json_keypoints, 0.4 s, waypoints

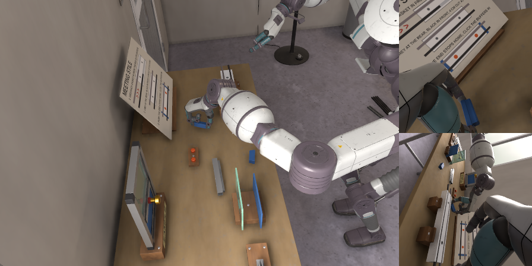R 575 -355 201, 68 -14 -71, 35 92 16, 47, tips 22 11 154, 22 104 155, 9 55 93. L 852 -60 36, 0 0 -100, -91 41 0, 30, tips 21 -22 153, 22 -92 154, 9 -54 87. Base. Camera 810 964 1024, 3 -70 -71, -99 5 -10
{"right": {"points": [492.7, -338.0, 287.2, 563.1, -386.0, 196.1, 586.8, -323.7, 206.6], "thumb": [21.7, 11.3, 153.5], "index": [21.6, 103.7, 154.7], "middle": [8.6, 54.6, 93.4]}, "left": {"points": [852.2, -59.3, 155.6, 829.2, -49.1, 35.5, 875.1, -70.0, 35.6], "thumb": [21.2, -22.0, 153.0], "index": [21.7, -91.7, 154.3], "middle": [8.9, -54.1, 86.5]}, "base": [0.0, 0.0, 0.000]}

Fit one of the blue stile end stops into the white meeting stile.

{"right": {"points": [492.3, -338.1, 287.4, 562.6, -386.3, 196.4, 586.5, -323.6, 207.0], "thumb": [21.7, 11.5, 153.5], "index": [21.6, 103.9, 154.7], "middle": [8.6, 54.7, 93.4]}, "left": {"points": [849.2, -79.5, 218.0, 834.0, -71.0, 97.9, 864.7, -88.6, 98.0], "thumb": [23.3, -51.4, 146.1], "index": [25.8, -61.9, 146.4], "middle": [8.9, -54.0, 80.1]}, "base": [0.0, 0.1, 0.000]}
